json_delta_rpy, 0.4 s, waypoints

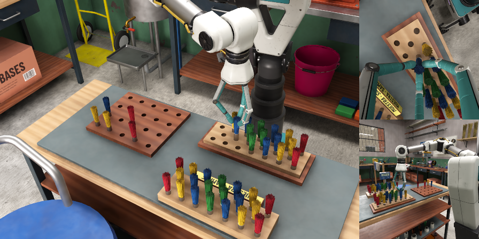R 505 47 962, -1 3 -100, -44 90 3, 13, tips 0 -13 198, 11 6 199, -12 7 198. Base. Camera 1303 336 1659, -66 -40 -63, -47 88 -6

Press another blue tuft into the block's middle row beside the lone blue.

{"arm": {"position": {"x": 0.1, "y": 0.2, "z": -23.1}, "grip": 0.07, "thumb": {"thumb_x": 0.0, "thumb_y": 17.2, "thumb_z": -6.1}, "index": {"index_x": -27.0, "index_y": -14.1, "index_z": -12.0}, "middle": {"middle_x": 25.1, "middle_y": -14.7, "middle_z": -12.0}}, "base": {"forward": 0.0, "left": 0.1, "turn_left": 0.0}}
